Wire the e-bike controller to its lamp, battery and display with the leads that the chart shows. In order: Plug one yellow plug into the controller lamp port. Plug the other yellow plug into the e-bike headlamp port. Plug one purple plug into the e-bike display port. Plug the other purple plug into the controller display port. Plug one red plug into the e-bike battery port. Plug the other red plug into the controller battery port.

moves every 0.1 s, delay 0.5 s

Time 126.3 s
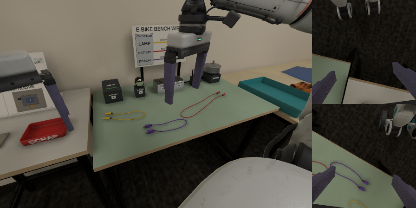C534 R522554342500600500428500431128e591505319 L437558295500600500428500431128e408505227 E456534

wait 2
R498501498499501501500
R495502495497502503500
R492503492495504505500e503502499
R489503489494506507500e505501497
R486502485492508509500e506503497
R482501483489510511500e507505497
R478500481486512512500e507506497
R474496478484514513500e508507497
R471491477481516515500e509508497
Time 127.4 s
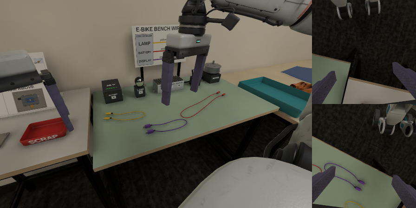C534 R520555339494600495425492435128e592506319 L437558295500600500428500431128e408505227 E456534

R469486477478518516500e511510496
R467480479475520516500e510512497
R465473482471522516500e510513497
R465466488467524516500e510513497
R466459495463525515500e510515498
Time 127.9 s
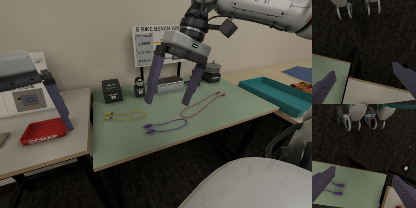C534 R508554329469592475418461459128e596508317 L437558295500600500428500431128e408505227 E456534

R469454504459525515500e509517499
R472451515456525514500e508517499
R477451526452524513500e507519500
R483455537447523512500
R488462549444522511500
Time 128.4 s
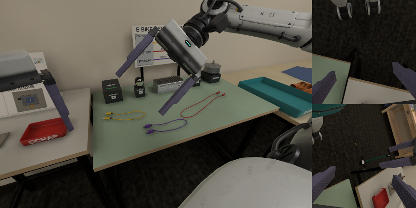C534 R489540319430556455431432525128e601514315 L437558295500600500428500431128e408505227 E456534

R492474557441520510500e503520503
R495488561438517509500e500522506
R497504562436515508500e499521506
R497521558435513506500e499520506
R495535548435510504500e496518508
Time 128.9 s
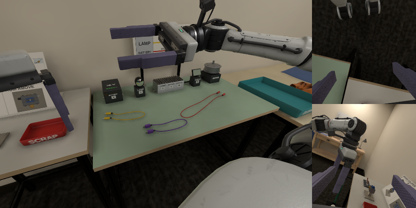C534 R476512336403493476477492597128e606524315 L437557295500600500428500431128e408505227 E456534

R491545535435507503500e493516510
R486553519435506501500e490514512
R483554502437504498500e488513513
R483549487442502496500e487511513
R487542476448502493500e487507512
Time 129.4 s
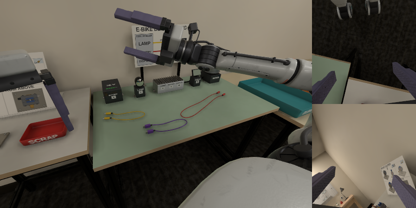C534 R473518367405482524494590542128e605535318 L437558295500600500428500431128e408505227 E456534

R494534475455504490500e487501511 Le500498500
R502528479462507488500e489498509 Le501499500
R510524485465510486500e489497508
R517519492472513486500e491495507 Le501499500
R524515499477515487500e494495503
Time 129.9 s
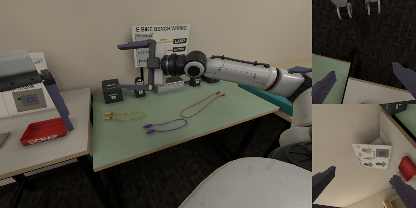C534 R466544368407518532496581442128e600541323 L437558295500600500428500431128e408505227 E456534

R528509505480517487500e494495503
R531507507483519487500e494493503
R532504508486519489500e497493501
R532502507487519490500e497492501
R532501506489519490500
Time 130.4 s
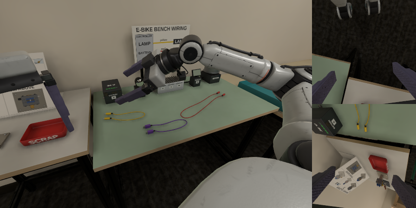C534 R470557360421556523493530405128e594540328 L437558295500600500428500431128e409504227 E456534

R531499505491518491500
R529498504492517492500
R526497503493516493500
R523496502495514494500e499494500
R521496501496512495500e500493499
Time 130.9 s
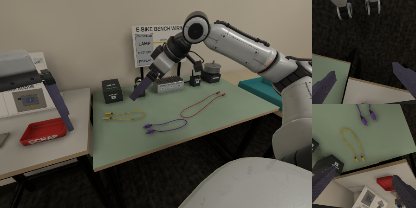C534 R488560363444578527462505408128e593537329 L437558295500600500428500431128e409504227 E456534

R518496500497510496500
R513498500497508497500
R509498500498505498500
R506499500499503499500
hold
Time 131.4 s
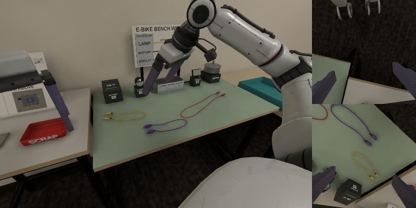C534 R504558365465589530434500424128e592534329 L437558295500600500428500431128e409504227 E456534

hold
R500500500500500499500
hold
R500500500500500500460 L500500500500500500460
R500500500500500500460 L496500496500500500460
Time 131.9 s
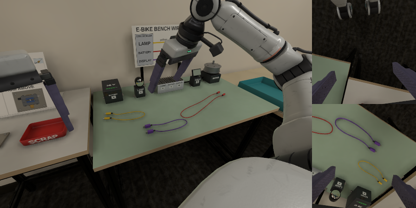C534 R508557365470590531428500431128e592533329 L437558295500600500428500431128e409504227 E456534

R500500500500500500460 L491500490500500500460
L480500481501500501500
R500500500500500500460 L468500470503500503460
R500500500500500500460 L460499463504500504460
R500500499500500500460 L457499459505500505460
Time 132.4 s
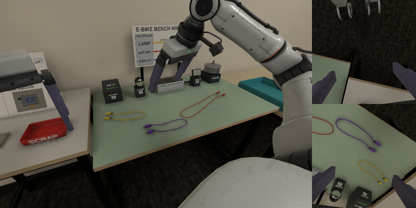C534 R508557365471591531428500431128e592533329 L437558295500600500428500431128e409504227 E456534

R500500500500500500460 L455500458506500506471
R500500500500500500460 L454500458506500507500e482509441
R500500500500500500478 L454499458506500507500e488511441
R500500500 L455499458505500506500e492516441
L455499458505500506500e496520443
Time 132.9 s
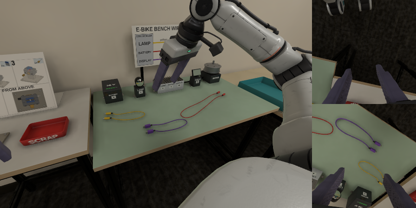C534 R508557365471591530428500431080e592533330 L421557280495600506428500431045e398506211 E456534

L454499458506499507500e501523444
L454499457506499507500e506525445
L455499458505500506500e510525449
L458499460505500505500
L461500463504500505500
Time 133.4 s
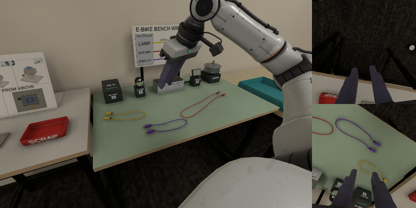C534 R508557365471591530428500431026e592533329 L396557257484597519427501431026e389513178 E456534

L469500471
L480500481500499501500
L491500491
L497500497
hold
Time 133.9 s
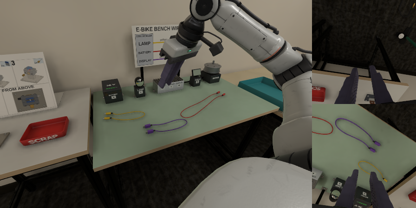C534 R508557365471591530428500431026e592533330 L371557234473592530427501431026e393527148 E456534

hold
hold
E512504
E539514
E570524
E590532
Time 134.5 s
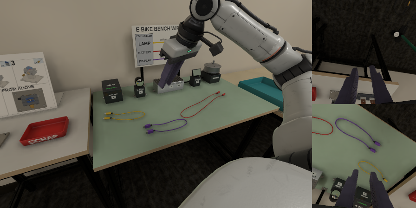C534 R508557365471591530428500431026e592533329 L364557226471591530428500431026e396532141 E456534

E590532
E569524
hold
hold
hold
hold
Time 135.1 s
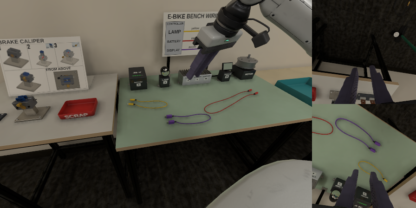C539 R541555360479591537413500450026e613531305 L367555260479591536413500450026e378530170 E470539

hold
hold
hold
B500500499
B500500494
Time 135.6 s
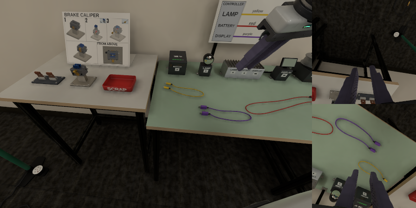C544 R571553347488591541404500472026e628529277 L379553292488591540404500472026e367528201 E484544

B500500488
B500500481
B500500475
L500500501 B500500469
R501500500 B500500463
B500500457
L501500500 B500500452
B500500447
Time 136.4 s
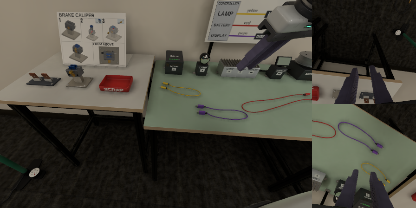C544 R571553347488591541404500472026e629529276 L379553292489591540404500472026e367528203 E484544

R500500499 B500500442
B500500437
R501500500 L500499501 B500500433
B500500430
B500500427
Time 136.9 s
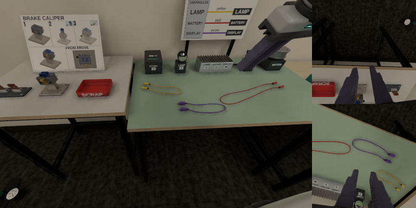C544 R571553347488591541404500472026e628529277 L379553292489591540404500472026e367528202 E484544

B500500424
L501500500 B500500421
B500500419
B500500418
B500500418
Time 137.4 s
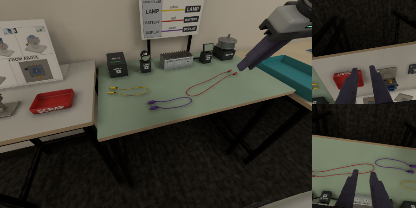C544 R572553347488591541404500472026e629530277 L379553292489591540404500472026e367528202 E484544

R500500499 B500500417
B500500417
B500500418
B500500419
B500500420
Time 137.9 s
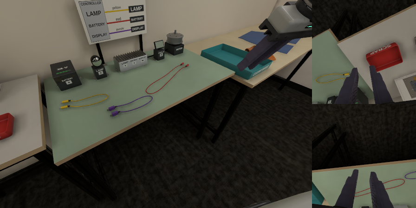C544 R572553347488591541404500472026e631530273 L379553292489591540404500472026e367528207 E484544

B500500423
B500500426
B500500428
B500500431
B500500436
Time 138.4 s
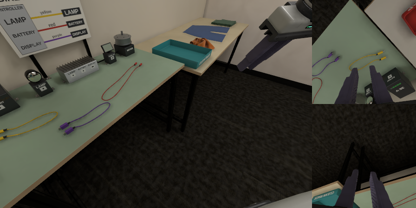C544 R572553347488591541404500472026e629530276 L379553292489591540404500472026e367528202 E484544

B500500440
L499500499 B500500445
R499500501 B500500450
B500500455
B500500460
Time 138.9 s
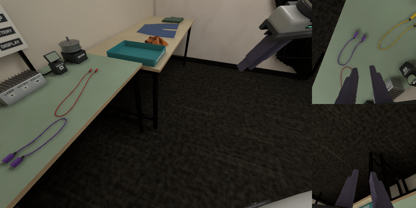C544 R572553347488591541404500472026e630530273 L379553292489591540404500472026e367528206 E484544

B500500466
B500500472
L499500499 B500500478
B500500485
R499500500 B500500491
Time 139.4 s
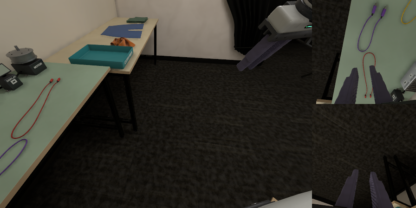C544 R571553347488591541404500472026e628530277 L379553292488591540404500472026e367528202 E484544

B500500498
B502500505
B505500512
B508500519
B511500527
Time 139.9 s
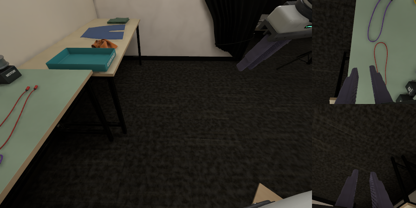C544 R571553347488591541404500472026e628530277 L379553292488591540404500472026e367528202 E484544

R499500501 L499500499 B515501534
B518501541
L499501500 B520501547
R499500500 B522501553
B524501558
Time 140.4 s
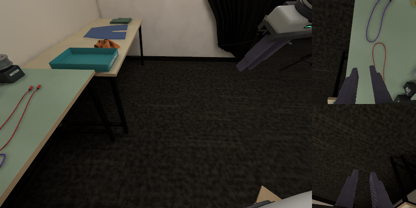C544 R571553347488591541404500472026e628529277 L379553292488591540404500472026e367528202 E484544

B526501563
B528502568
L500500499 B530502572
B531502575
R499500501 B532502578
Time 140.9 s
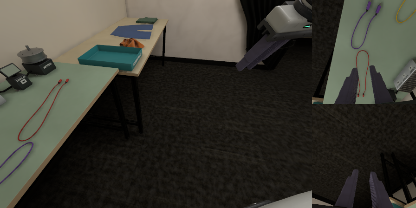C544 R571553347488591540404500472026e626529282 L378553292488591540404500472026e367528200 E484544

L499500500 B533503580
B534503581
B534503581
B534502581
B533502581
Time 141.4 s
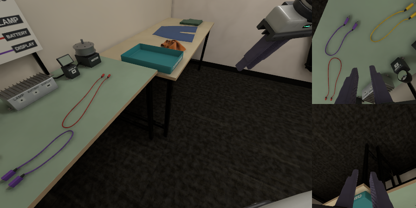C544 R571553347488591540404500472026e628529277 L379553291489591540404500472026e367528201 E484544

B532502579
B532503577
B531502574
B529502571
B528502566
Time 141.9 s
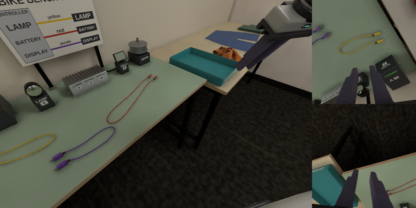C544 R570553347488591540404500472026e628529278 L378553291489591540404500472026e367529201 E484544

R501499499 B526502562
B523501557
L501500500 B521501551
B519501544
B516500538
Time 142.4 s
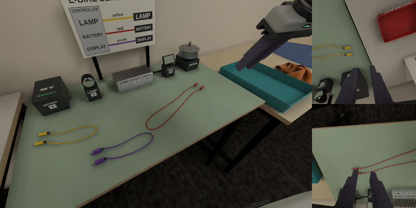C544 R570553347488591540404500472026e628529277 L378553291489591540404500472026e367529201 E484544

R500500499 B513500532
L501499500 B510500525
R501500499 B507500517
R502500500 L500500501 B504500509
hold
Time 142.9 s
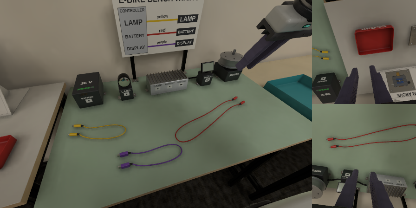C544 R571553347488591540404500473026e628529278 L379553291489591540404500472026e367528201 E484544

hold
hold
hold
R492502500
R482505499500499500500
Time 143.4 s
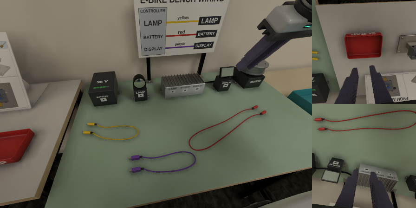C544 R571553347488591540404500472026e628529277 L379553292489591540404500472026e367528202 E484544

R466509498500496500500
R451513497500493500500
R442516496499488500500
R438517495499484500500
R438517495499482500500e475492528
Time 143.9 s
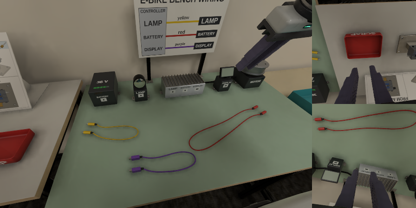C544 R569554347488591540404500472026e627529279 L379553292488591540404500472026e367528202 E484544

R438517495499481500500e473491527
R437517495500481500500
R437517494500482500500
R438517494499482501500
R438518495499481501500
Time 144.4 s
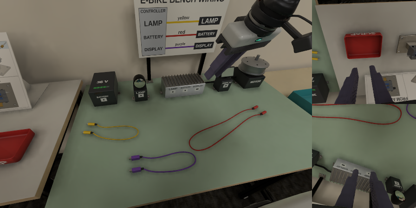C544 R543561345482591537410500456026e619526290 L379553292488591540404500472026e367528202 E484544

R438518496500481500500e457501522
R439518496500481500500
R439519495500481500500
R439520495501482500500
R439520496501482501500
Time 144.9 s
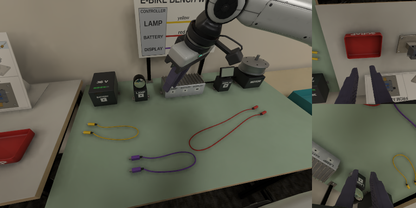C544 R509571342472592527431500428026e599523307 L379553292488591540404500472026e367528202 E484544

R440520496500482501500e446511505
R441522496500482500500e444511500
R442523496501483500500e443514495
R445525496501487500500
R452525498501492501500
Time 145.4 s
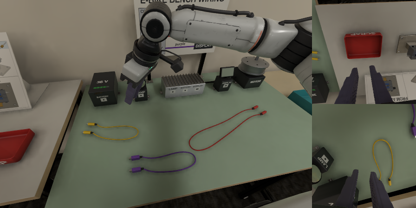C544 R474582339465593514461499408026e572527317 L379553292488591540404500472026e367528202 E484544

R468521499501496501500
R484516501
R494508502
hold
hold
